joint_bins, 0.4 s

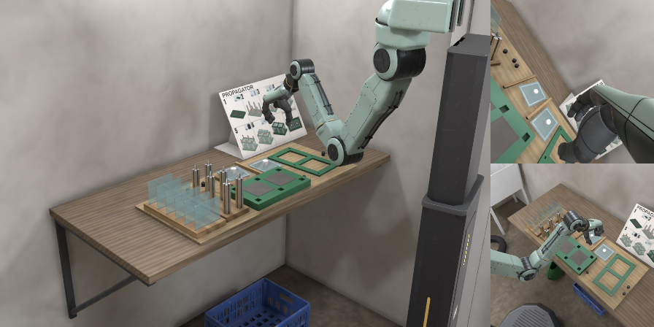R joints 32 25 108 4 -94 -31, 602 -312 1107, -5 -27 -96, 100 -9 -2, 55, tips 20 18 149, 30 91 150, 8 94 150, -13 49 80. Torso joints 770. Base. Camera -383 1640 1913, 46 -79 -41, -86 -50 0

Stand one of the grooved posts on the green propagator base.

71 120 127 64 141 161 66 128 137 128 128 122 128 128 121 128 128 128 128 128 128 128 128
